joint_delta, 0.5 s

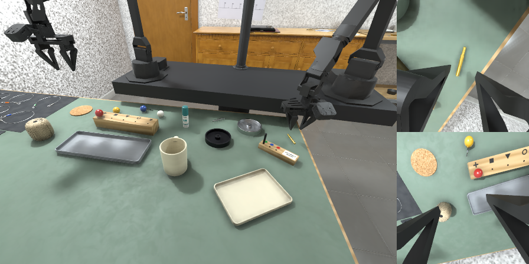R joints -20 3 103 1 74 -22, 401 -591 250, 0 2 -100, -2 100 2, 66. L joints 44 17 128 0 35 62, 285 250 58, -1 1 -100, -31 95 1, 36. Camera 913 41 443, -78 -21 -59, -26 97 0

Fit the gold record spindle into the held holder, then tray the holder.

L501520501499481505494
